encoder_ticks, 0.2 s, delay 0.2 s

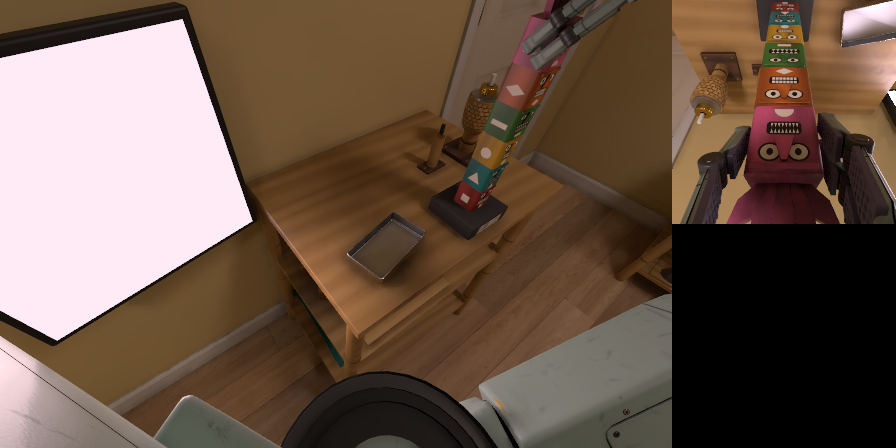R joints 51 105 -47 70 110 -105 -24, 774 -55 360, 28 47 -84, -86 51 0, 59. Torso joints 557. Base. Camera 227 32 503, 60 27 -75, 42 -91 0
2632,3244,1508,2850,3300,851,1777,59,557,0,0,2048

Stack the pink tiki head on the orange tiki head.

2635,3247,1513,2844,3302,844,1772,92,557,0,0,2048
